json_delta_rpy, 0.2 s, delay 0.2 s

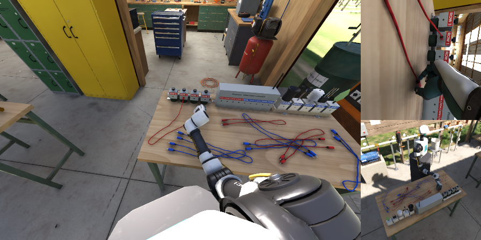R 550 -404 14, 10 -71 -70, 99 14 0, 10, tips 15 29 124, 15 65 125, 6 44 74, -10 40 66, -21 39 60. Base. Head -22 48. Camera 71 -33 635, 61 -25 -75, -37 -93 0

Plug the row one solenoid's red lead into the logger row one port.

{"arm": {"position": {"x": 0.0, "y": 0.4, "z": -0.3}, "grip": 0.01, "thumb": {"thumb_x": 1.1, "thumb_y": 2.1, "thumb_z": 0.0}, "index": {"index_x": 0.9, "index_y": -3.6, "index_z": 0.3}}}
